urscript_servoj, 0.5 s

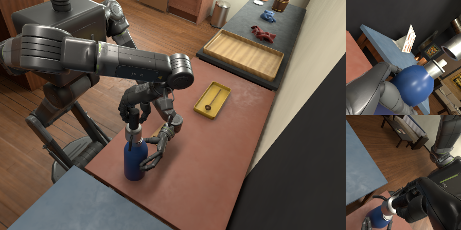R joints 126 16 -128 72 141 -115 -163, 432 -175 370, -1 0 -100, -91 -41 1, 23, tips 14 28 124, 22 67 126, 3 64 125, -13 59 121, -28 60 110. L joints 37 3 -40 58 112 -61 -5, 437 -141 139, -64 -77 -9, -77 64 0, 96, tips 15 12 123, 21 -102 125, 4 -106 126, -13 -106 121, -28 -103 103. Torso joints 354. Base. Camera 692 -581 918, -22 65 -72, 87 47 15
servoj([2.1905, 0.2820, -2.2329, 1.2505, 2.4693, -2.0112, -2.8402]) # right
rq_move(195) # right
set_thumb([0.014, 0.028, 0.124]) # right
set_index([0.022, 0.067, 0.126]) # right
set_middle([0.003, 0.064, 0.125]) # right
set_ring([-0.013, 0.059, 0.121]) # right
set_little([-0.028, 0.060, 0.110]) # right
servoj([0.6405, 0.0500, -0.7011, 1.0159, 1.9500, -1.0621, -0.0850]) # left
rq_move(0) # left
set_thumb([0.015, 0.012, 0.123]) # left
set_index([0.021, -0.102, 0.125]) # left
set_middle([0.004, -0.106, 0.126]) # left
set_ring([-0.013, -0.106, 0.121]) # left
set_little([-0.028, -0.103, 0.103]) # left
set_torso([0.354])
set_base([0.000, 0.000, 0.0000])

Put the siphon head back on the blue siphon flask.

servoj([2.1976, 0.2033, -2.2191, 1.2408, 2.4479, -2.0096, -2.9288]) # right
rq_move(235) # right
set_thumb([0.016, 0.038, 0.122]) # right
set_index([0.021, 0.059, 0.124]) # right
set_middle([0.004, 0.061, 0.125]) # right
servoj([0.6292, 0.0443, -0.7107, 1.0368, 1.9399, -1.0431, -0.0742]) # left
rq_move(56) # left
set_thumb([0.015, -0.004, 0.124]) # left
set_index([0.021, -0.104, 0.125]) # left
set_middle([0.004, -0.092, 0.126]) # left
set_ring([-0.013, -0.089, 0.121]) # left
set_little([-0.028, -0.092, 0.108]) # left
